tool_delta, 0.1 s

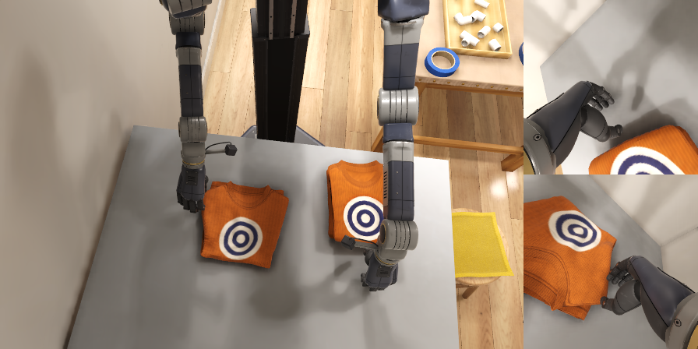R -188 1074 376, 0 100 0, -14 0 -99, 35, tips 15 22 124, 21 72 125, 4 72 125, -13 72 122, -28 74 109. L 271 1066 178, 2 93 37, 4 -38 93, 46, tips 15 -16 124, 21 -77 126, 4 -78 125, -12 -78 122, -27 -79 109. Base. Camera 1890, -1 92 39, 100 1 0

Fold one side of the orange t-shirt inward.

R500500500500500500499t500500500m500501500r500500500l500500500 L500502501500500500501t500500500i500500500m500500500r500500500l500500500 B500500500
